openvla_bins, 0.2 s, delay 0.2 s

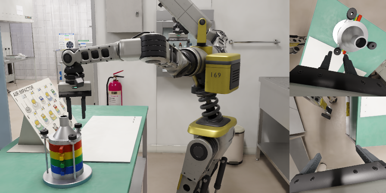R 201 -264 1803, 1 98 21, -100 2 -7, 110. L -244 68 1065, 1 98 21, -98 5 -17, 36. Base. Camera 496, -1 -98 -21

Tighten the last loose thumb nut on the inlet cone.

128 128 128 128 128 128 255 129 139 130 128 128 128 83 128 128 128
